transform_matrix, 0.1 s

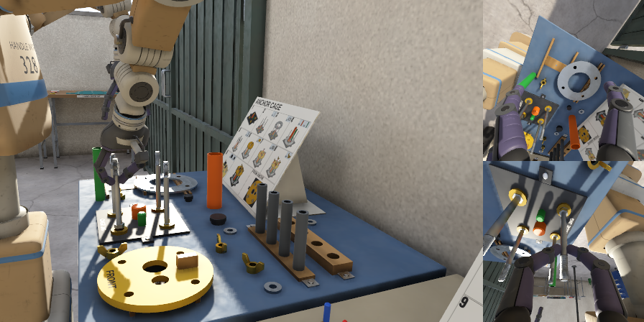R 243 -54 128, -13 47 -87, -97 -25 1, 5, tips 0 -10 145, 0 11 146. L 306 300 221, 0 0 -100, 86 50 0, 126, tips 0 75 146, 0 -74 147. Base. Camera 182 -869 367, 38 89 -24, 92 -38 3
right matrix: 0.214 -0.968 -0.134 0.243 -0.849 -0.252 0.465 -0.054 -0.484 0.014 -0.875 0.128; gripper: 0.005; thumb: 0.000 -0.010 0.145; index: 0.000 0.011 0.146
left matrix: -0.503 0.865 0.000 0.306 0.865 0.503 -0.001 0.300 -0.001 -0.001 -1.000 0.221; gripper: 0.126; thumb: 0.000 0.075 0.146; index: 0.000 -0.074 0.147
base: 0.000 0.000 0.000

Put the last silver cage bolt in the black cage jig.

right matrix: 0.213 -0.968 -0.135 0.244 -0.850 -0.251 0.462 -0.054 -0.481 0.016 -0.876 0.116; gripper: 0.000; thumb: 0.000 0.008 0.135; index: 0.000 -0.018 0.130
left matrix: -0.503 0.865 -0.001 0.306 0.865 0.503 -0.001 0.300 -0.001 -0.001 -1.000 0.221
